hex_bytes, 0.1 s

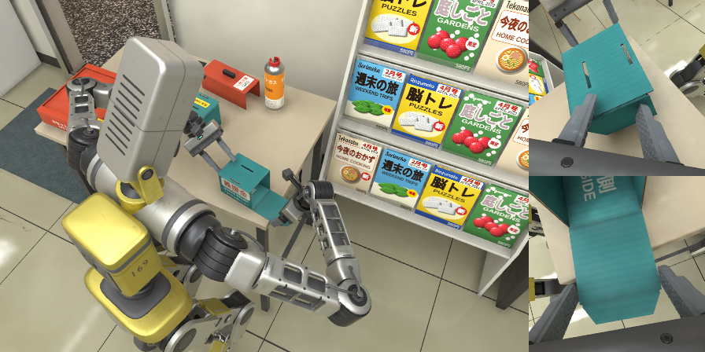R 38 1132 725, -40 87 29, 59 0 81, 91. L -136 1047 841, 60 66 -44, -80 48 -36, 46. Base. Camera 1146, -1 80 60, 100 2 0

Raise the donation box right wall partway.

8298007C580080080035780080080080080080095B800800800
